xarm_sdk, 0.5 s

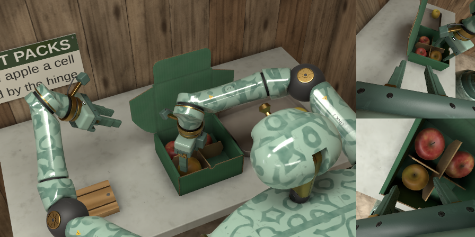R 536 51 94, 9 0 -100, 69 -72 6, 74. L 642 232 232, 9 -77 -64, -99 -12 0, 40. Base. Camera -267 382 1070, 68 -26 -69, -39 -92 -4
right.set_servo_cartesian([536.1, 51.5, 93.8, 176.4, -3.4, 44.0])
right.set_gripper_position(570)
left.set_servo_cartesian([642.5, 232.3, 231.6, 179.8, -50.5, -82.9])
left.set_gripper_position(311)
base.move(0.0, 0.0, 0.0)

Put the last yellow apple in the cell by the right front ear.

right.set_servo_cartesian([543.1, -43.9, 125.6, 177.5, -10.5, 44.5])
right.set_gripper_position(601)
left.set_servo_cartesian([642.4, 232.0, 231.6, 179.9, -50.5, -82.9])
base.move(0.1, -0.1, 0.0)
